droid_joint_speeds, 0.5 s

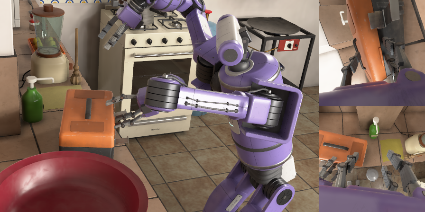R joints 100 129 -45 126 -75 81 49, 438 -398 348, 55 -13 -82, -28 -96 -4, 80. L joints 125 27 -95 133 -153 92 29, 464 -194 147, 81 -40 -44, -41 15 -90, 73. Torso joints 466. Camera 993 1315 998, -38 -81 -45, -92 38 9

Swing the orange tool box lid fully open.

[0.01, 0.00, 0.02, -0.01, 0.01, 0.02, 0.00, 0.38, 0.17, 0.17, 0.18, -0.02, 0.25, -0.16, -0.14, 0.43, -0.005]
